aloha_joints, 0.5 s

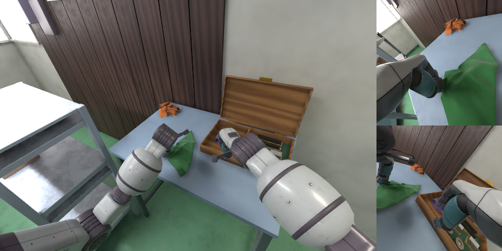R joints 91 41 -74 103 46 -46 35, 810 -24 989, 25 18 -95, 79 54 31, 34, tips 21 31 153, 30 85 154, 6 85 154. L joints 51 11 -15 101 -21 -112 67, 751 274 876, 5 -1 -100, -39 -92 -2, 0, tips 19 -54 152, 31 -58 154, 6 -60 153. Torso joints 474. Base. Camera 289 -205 1554, 65 45 -61, 52 -85 -8
[0.888, 0.196, -0.253, 1.769, -0.374, -1.962, 1.176, 0.00, 0.019, -0.054, 0.152, 0.031, -0.058, 0.154, 0.006, -0.060, 0.153, 1.587, 0.722, -1.284, 1.801, 0.808, -0.798, 0.608, 0.29, 0.021, 0.031, 0.153, 0.030, 0.085, 0.154, 0.006, 0.085, 0.154, 0.474, 0.000, 0.000, 0.000]

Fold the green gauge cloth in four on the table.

[0.803, 0.264, -0.213, 1.944, -0.319, -1.888, 1.117, 0.00, 0.026, -0.084, 0.137, 0.028, -0.038, 0.143, 0.007, -0.053, 0.149, 1.586, 0.722, -1.284, 1.800, 0.809, -0.797, 0.607, 0.29, 0.021, 0.031, 0.153, 0.030, 0.085, 0.154, 0.006, 0.085, 0.154, 0.474, 0.000, 0.000, 0.000]
